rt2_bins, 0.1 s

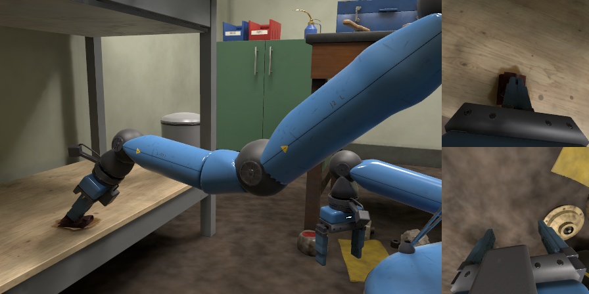R 432 90 157, 0 0 -100, 0 -100 0, 94. L 637 683 267, 38 53 -76, 82 -58 1, 3. Camera -259 665 590, 92 -35 -19, -36 -93 1

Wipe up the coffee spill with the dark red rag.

0 128 128 128 128 128 128 0 128 128 128 128 128 128 255
